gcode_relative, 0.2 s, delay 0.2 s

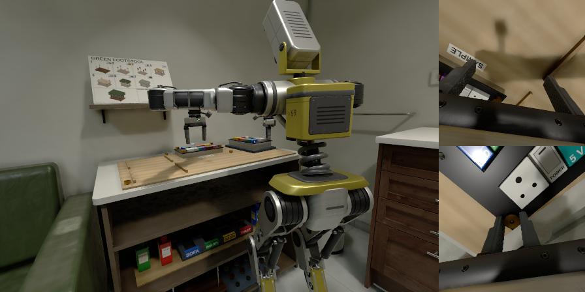R 562 -114 886, 0 0 -100, 99 -16 0, 25. L 402 364 926, 0 0 -100, -65 76 0, 110. Base. Camera -634 421 1075, 97 -17 -18, -18 -98 -4

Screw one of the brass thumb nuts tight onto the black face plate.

T1 G91 G1 X0.0 Y0.0 Z0.0 A0.0 B0.0 C-25.0 S0.2
